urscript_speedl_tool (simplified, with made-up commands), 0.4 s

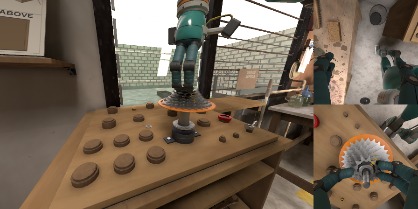R 69 38 256, 0 100 0, -40 -1 -92, 44, tips 0 -31 130, 12 31 131, -12 30 131. L -419 -182 -101, 0 100 0, 87 0 50, 126, tips 0 75 145, 12 -74 147, -12 -74 147. Base. Head -30 16. Camera 179, 0 27 96, 100 0 0

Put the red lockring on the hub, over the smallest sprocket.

right: speedl(in_tool([0.000, 0.000, -0.025, 0.00, 0.00, 0.00]), a=5)
right: rq_move(153)
right: set_thumb([0.000, -0.004, 0.002])
right: set_index([0.000, 0.002, 0.003])
right: set_middle([0.000, 0.004, 0.003])
left: speedl(in_tool([0.000, 0.000, 0.000, 0.00, 0.00, 0.00]), a=5)
left: rq_move(0)
left: set_thumb([0.000, 0.000, 0.000])
left: set_index([0.000, 0.000, 0.000])
left: set_middle([0.000, 0.000, 0.000])
set_base([0.000, 0.000, 0.000])
set_head([0.00, 0.00])
